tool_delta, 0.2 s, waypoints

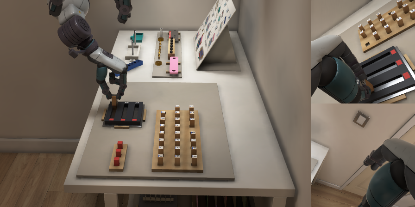R -133 246 900, 0 100 0, 98 0 -21, 119, tips 21 -14 152, 30 130 154, 6 130 155. L -148 686 1430, 1 100 1, -100 1 -6, 2, tips 21 -42 152, 24 -73 155, 9 -55 79. Camera 768, 0 45 89, 100 1 0

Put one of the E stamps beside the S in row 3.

R500501501500500500500i500500500m500500500 L500501505500500500499t501493497i501508498m500500500
